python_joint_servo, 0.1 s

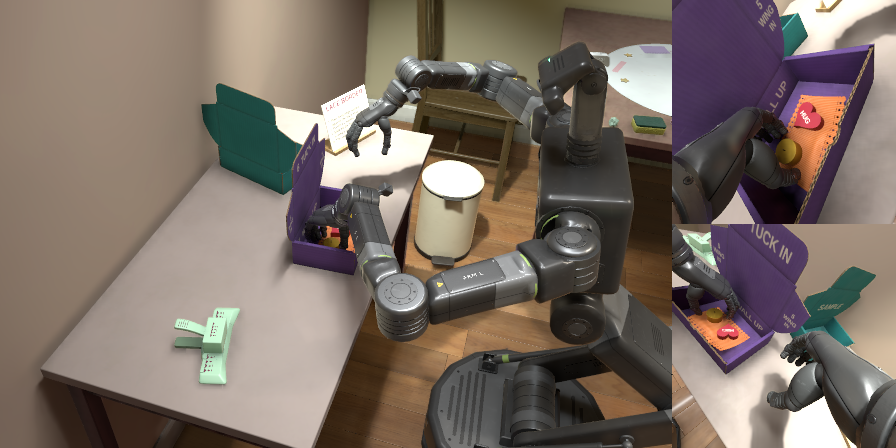R joints 92 59 -67 109 82 -70 32, 524 -205 945, -6 17 -98, 93 36 1, 58, tips 15 11 125, 21 83 125, 4 84 125, -12 84 122, -28 86 109. L joints 89 32 -83 98 61 -61 35, 560 40 828, 0 0 -100, -82 58 0, 58, tips 15 -10 124, 21 -83 125, 4 -83 125, -12 -83 121, -28 -86 110. Torso joints 189. Base. Camera 269 1179 1861, 18 -75 -64, -97 -25 2
right.servo_j([1.598, 1.034, -1.167, 1.902, 1.434, -1.216, 0.552])
right.gripper.move(0.058)
right.move_thumb(0.015, 0.011, 0.125)
right.move_index(0.021, 0.083, 0.125)
right.move_middle(0.004, 0.084, 0.125)
right.move_ring(-0.012, 0.084, 0.122)
right.move_little(-0.028, 0.086, 0.109)
left.servo_j([1.545, 0.559, -1.443, 1.719, 1.067, -1.073, 0.615])
left.gripper.move(0.058)
left.move_thumb(0.015, -0.010, 0.124)
left.move_index(0.021, -0.083, 0.125)
left.move_middle(0.004, -0.083, 0.125)
left.move_ring(-0.012, -0.083, 0.121)
left.move_little(-0.028, -0.086, 0.110)
torso.move(0.189)
base.move(0.000, 0.000, 0.000)

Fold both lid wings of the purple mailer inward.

right.servo_j([1.587, 1.024, -1.148, 1.848, 1.473, -1.189, 0.556])
right.move_thumb(0.015, 0.010, 0.125)
right.move_middle(0.004, 0.083, 0.125)
left.servo_j([1.615, 0.562, -1.397, 1.737, 1.145, -1.149, 0.602])
left.gripper.move(0.059)
